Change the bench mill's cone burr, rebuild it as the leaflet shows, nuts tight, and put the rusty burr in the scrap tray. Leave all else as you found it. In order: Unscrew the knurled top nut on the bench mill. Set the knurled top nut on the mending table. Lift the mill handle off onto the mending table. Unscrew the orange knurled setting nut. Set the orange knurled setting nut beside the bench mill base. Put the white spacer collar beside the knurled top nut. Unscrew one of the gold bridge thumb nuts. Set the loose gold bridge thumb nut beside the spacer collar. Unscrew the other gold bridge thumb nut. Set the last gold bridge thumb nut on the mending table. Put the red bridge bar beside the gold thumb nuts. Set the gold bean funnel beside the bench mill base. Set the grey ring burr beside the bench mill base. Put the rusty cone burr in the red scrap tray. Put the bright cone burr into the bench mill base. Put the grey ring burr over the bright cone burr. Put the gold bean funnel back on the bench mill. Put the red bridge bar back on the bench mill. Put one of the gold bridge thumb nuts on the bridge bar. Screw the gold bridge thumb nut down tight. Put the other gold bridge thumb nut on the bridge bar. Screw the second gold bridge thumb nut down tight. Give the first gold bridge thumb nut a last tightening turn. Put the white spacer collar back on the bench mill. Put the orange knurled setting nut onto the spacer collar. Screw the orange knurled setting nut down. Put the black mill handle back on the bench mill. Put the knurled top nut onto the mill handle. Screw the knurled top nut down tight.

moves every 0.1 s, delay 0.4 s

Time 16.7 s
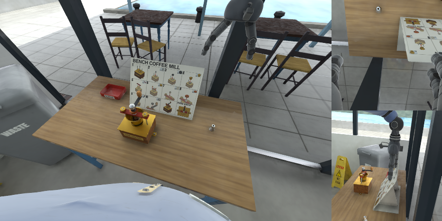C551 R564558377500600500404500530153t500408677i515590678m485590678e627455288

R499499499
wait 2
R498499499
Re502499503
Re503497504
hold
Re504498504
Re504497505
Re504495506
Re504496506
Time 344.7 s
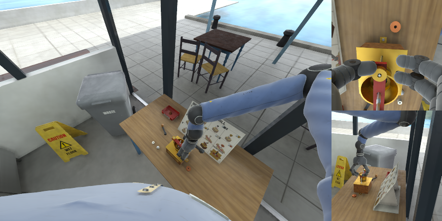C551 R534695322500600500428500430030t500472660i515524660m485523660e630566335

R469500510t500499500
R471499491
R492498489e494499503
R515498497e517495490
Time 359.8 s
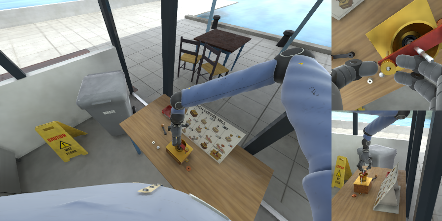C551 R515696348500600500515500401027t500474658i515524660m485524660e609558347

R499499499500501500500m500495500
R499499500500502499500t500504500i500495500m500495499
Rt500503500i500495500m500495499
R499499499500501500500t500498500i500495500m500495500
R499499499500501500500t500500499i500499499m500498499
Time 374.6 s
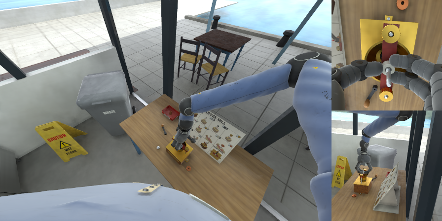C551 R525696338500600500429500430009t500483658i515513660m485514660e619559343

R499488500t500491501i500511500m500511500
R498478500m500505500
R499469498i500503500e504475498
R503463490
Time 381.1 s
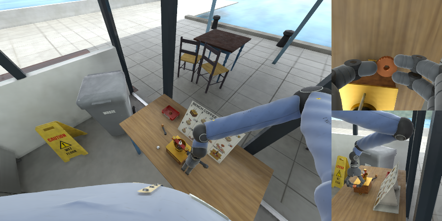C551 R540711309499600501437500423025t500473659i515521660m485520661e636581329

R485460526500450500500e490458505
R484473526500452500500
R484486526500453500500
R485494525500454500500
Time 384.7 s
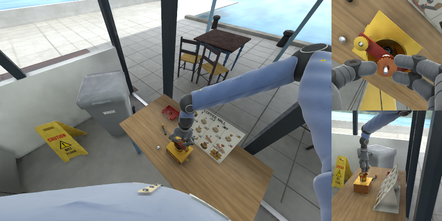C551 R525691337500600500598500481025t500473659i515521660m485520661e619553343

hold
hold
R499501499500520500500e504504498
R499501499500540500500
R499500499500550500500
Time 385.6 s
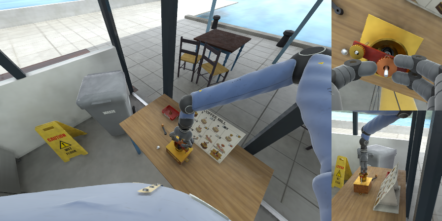C551 R525691338499600500585500448025t500473659i515520660m485520660e620555343

R499500500499550500500
R499499500499550500500
R499499500499551499500e505512496
R499499500499550499500
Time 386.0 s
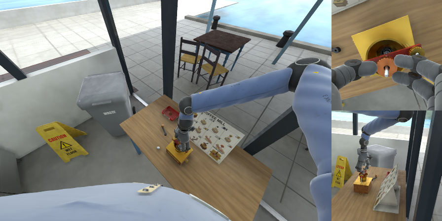C551 R524694338500600500529500404025t500473659i515520660m485520660e622563341

R499499500500547500500e504508496
R499499500500530500500
hold
hold
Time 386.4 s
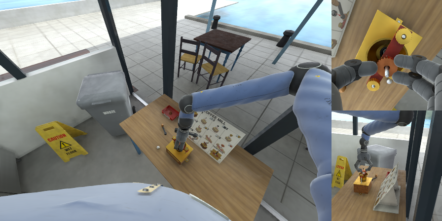C551 R524692338500600500457500410025t500474659i515521660m485520661e623567340

R499499500500500500500
hold
hold
R500500500500499500500t500504498i500497498m500496498
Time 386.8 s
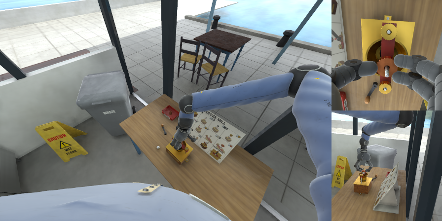C551 R524692338500600500428500430025t500474659i515521660m485520661e624569339

R500500500500498500500t500501499i500499499m500499499
Rt500499500i500501500m500501500
R500499500t500497500i500502500m500502500
Rt500496500i500503500m500503500
R498499501500501500500t500495500i500504500m500504500
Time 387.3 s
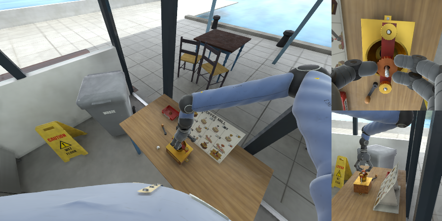C551 R524692338500600500428500430025t500474658i515521660m485520661e624569339

R491499507i500507500m500508500
R482498511t500499501e484497509
R472498499t500501500m500503499e470486517
R470498486t500501500i500501499e466484518
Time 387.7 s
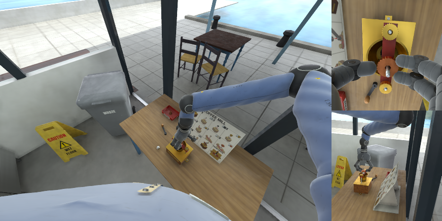C551 R525692338500600500429500429030t500471658i515524660m485523661e625568339

R491498489i500499500
R518499498i500499500
R531499494
R530500479
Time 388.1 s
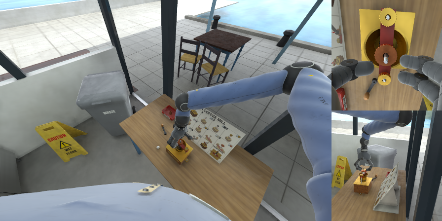C551 R518692340500600500428500430040t500468659i515530660m485530660e617566343

R513500467
R499499468t500503500e501504499
R501500492t500504499
R510500520
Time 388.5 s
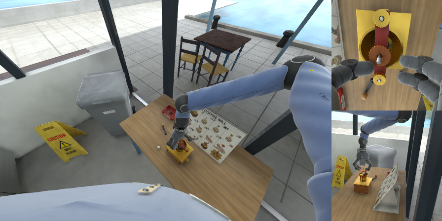C551 R522691338500600500429500430041t500467659i515530660m485530660e620563342

R499500537
R478499534t500499500
R463499512e466502518
R465499491
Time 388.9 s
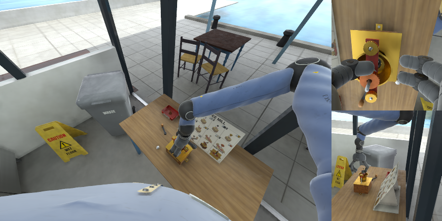C551 R524691329500600501429500430038t500469659i515530660m485530660e622563341

R490498489
R518497498
R531499493500500500500
R529501480t500501500
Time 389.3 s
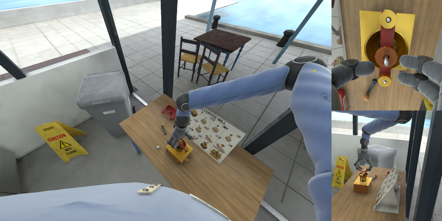C551 R518691340500600500428499430038t500469659i515530660m485530660e616562343

R512501469
R498500469e501504499
R501500491t500504499
R510500519t500504499
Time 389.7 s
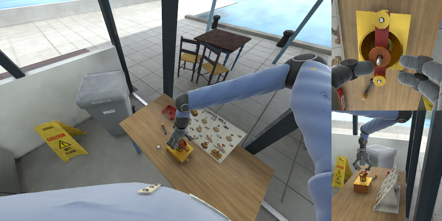C551 R522690338500600500429500430041t500467659i515530660m485530660e620561342

R499501535t500501500
R478499535t500499500
R463499513e467503517
R465499491e469503515
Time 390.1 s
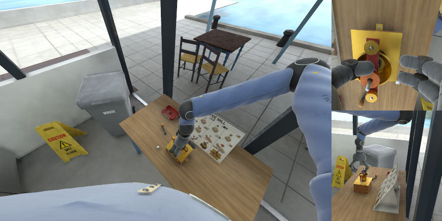C551 R524692329500600501429500430038t500469659i515530660m485530660e621564341

R490498488
R518499497
R531499494
R529500479
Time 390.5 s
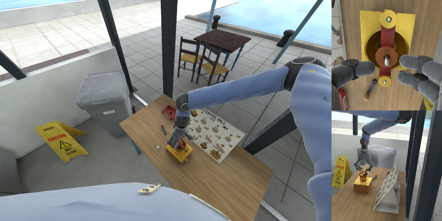C551 R518692340500600499428499430038t500469658i515530660m485530660e616564343

R513500468
R499500468
R501499492t500504499e505499497
R511499518
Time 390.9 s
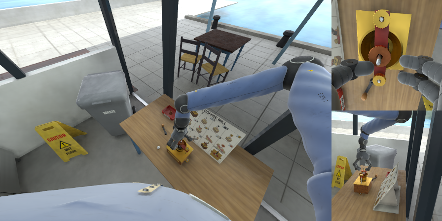C551 R522692338500600500429500430040t500467659i515530660m485530660e620563342

R507500528t500501500
R494501522t500499500
R490499512
hold
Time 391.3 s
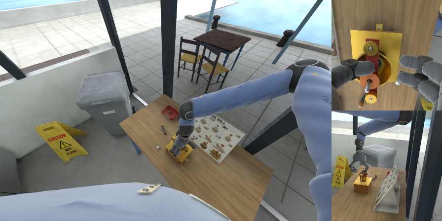C551 R524692329500600500429500430038t500469659i515530660m485530660e622564341

hold
R499499499
R498499501
R491499507
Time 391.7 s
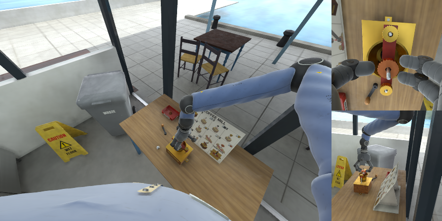C551 R525692338500600500429500430038t500469658i515530660m485530660e622563340

R482499511
R472499500
R470499486e475504512
R491499489
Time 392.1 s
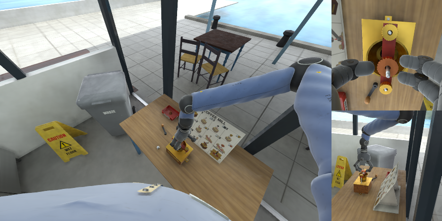C551 R525692338500600500429500430038t500469658i515530660m485530660e622563341

R518499498
R531499494
R529500479
R512500469t500503500
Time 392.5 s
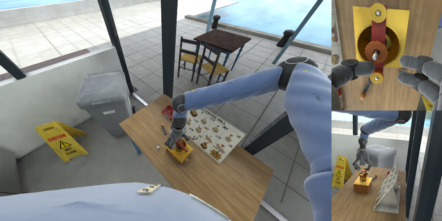C551 R515692338500600500429500430039t500469658i515530660m485530660e613564345

R499499469e501504499
R501499492t500504499e505499497
R509499519t500503499e515494492
R499500536t500500499e503496498
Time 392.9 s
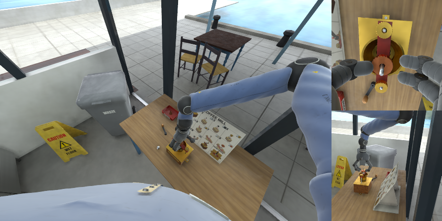C551 R524692335500600500429500430041t500467659i515530660m485530660e622564340

R478500534t500499500e481500510
R463499512e468503517
R465499491
R490499489
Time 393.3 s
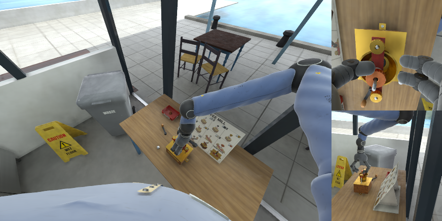C551 R527692332500600500429500430037t500470659i515530660m485530660e624563340

R518498497
R531499493
R529500480
R512500469t500503499
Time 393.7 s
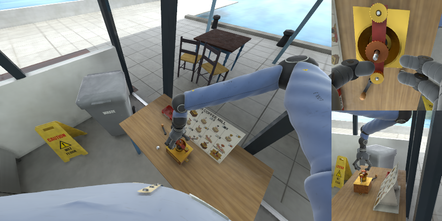C551 R515692338500600500429500430038t500469658i515530660m485530660e613564345

R499499469
R501499491t500504499e506499496
R510500519t500504499e515493492
R499500536t500501500e503493499
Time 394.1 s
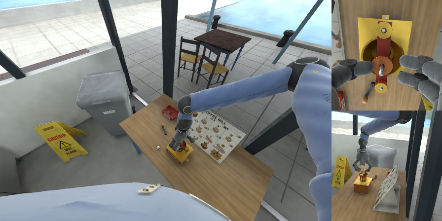C551 R524692335500600500429500430041t500466659i515530660m485530660e622563341

R478501533t500499500
R463497513
R465499491
R490499489
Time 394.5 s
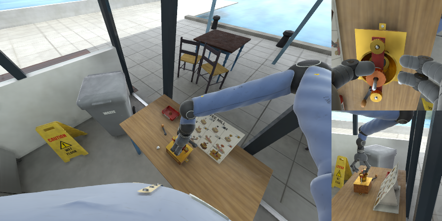C551 R527693332500600500429500430037t500470658i515530660m485530660e624564340

R518499497
R530499493
R528500479e528498486
R512500469
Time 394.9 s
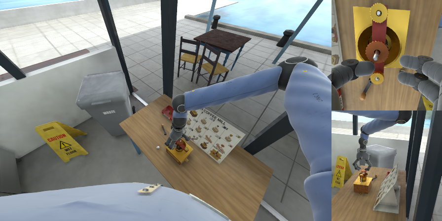C551 R515693338500600500429500430038t500469658i515530660m485530660e613565345

R499499469t500503500
R502499491t500504499
R509500518t500504499
R495500534t500501500
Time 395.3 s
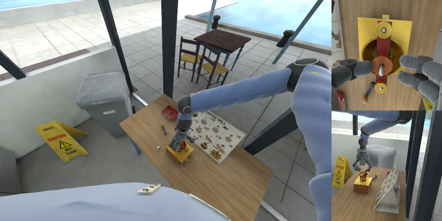C551 R524693335500600500429500430041t500467659i515530660m485530660e622564341

R474500532e477497513
R480499514t500499500e482497510
R500498494e506501497
R515498479e520503489
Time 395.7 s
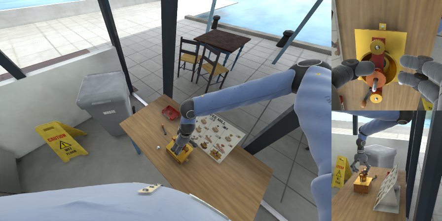C551 R527693332500600500429500430038t500470658i515530660m485530660e625564340

R515499474e518503490
R504500471e506503497
R495500474t500502500
R501499498t500502500
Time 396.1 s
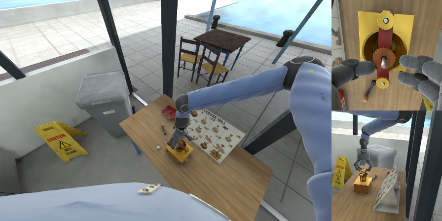C551 R522693338500600500429500430038t500469659i515530660m485530660e620564342

R511499523
R506499529
R494499520
R490499509
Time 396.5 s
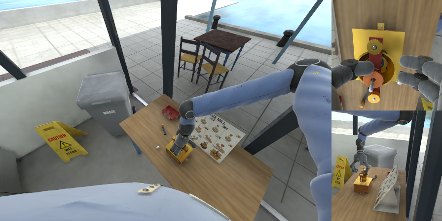C551 R524692329500600500429500430039t500468659i515530660m485530660e621564341

R493499502t500499500
hold
hold
R492499507
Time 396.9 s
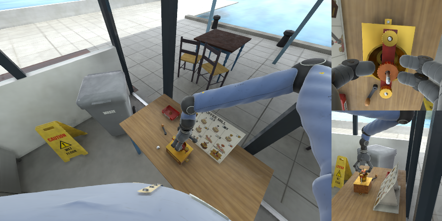C551 R526692337500600500429500430038t500470659i515530660m485530660e623563340

R483499512
R472499501e476502512
R469499486e475505512
R491499489e495502502
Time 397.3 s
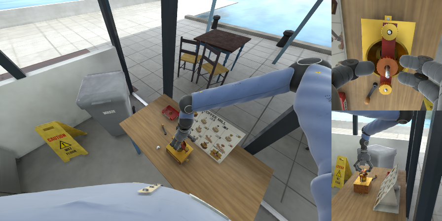C551 R525692338500600500429500430038t500469659i515530660m485530660e623563341

R518499498e521497490
R530499494
R528500479t500501500
R513500468
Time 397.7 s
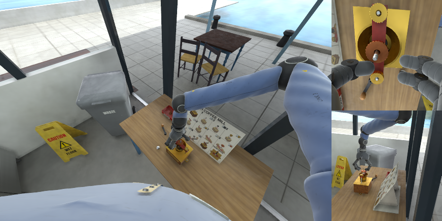C551 R515693338500600500429500430039t500469659i515530660m485530660e613565345

R499499469
R501499492t500504499
R510499520t500503499
R499500536t500500499e503493499
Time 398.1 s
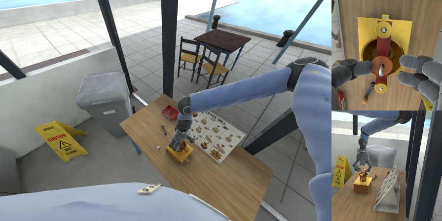C551 R524693335500600500429500430041t500466659i515530660m485530660e622564341

R477500534t500499500e481498511
R463499512e467503517
R465498490e471506514
R490498489e495503502
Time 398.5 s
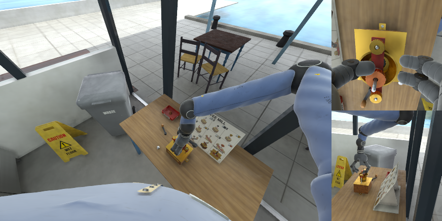C551 R527693332500600500429500430037t500470659i515530660m485530660e625565340

R518499498e522497490
R531499494
R529501479
R513500468
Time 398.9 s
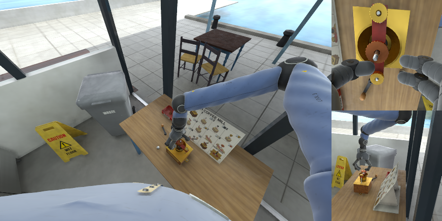C551 R515693338500600500429500430038t500469659i515530660m485530660e613565345

R499499468t500503499
R501499492t500504499
R509499520
R495499534t500501500e499493501
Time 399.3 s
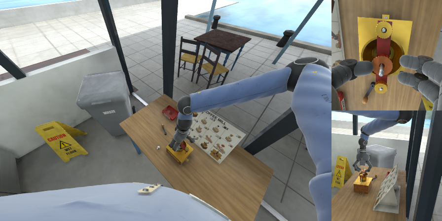C551 R524693335500600500429500430041t500467659i515530660m485530660e622564341

R475500531t500499500
R480499514
R501499494
R515498480
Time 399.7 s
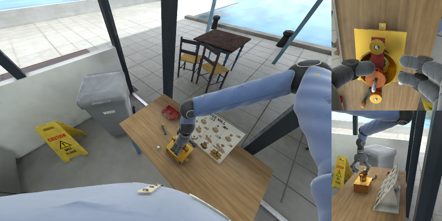C551 R527693332500600500429500430037t500470658i515530660m485530660e625565340

R514499474
R504500470
R495500474t500502500
R500499498e504498498
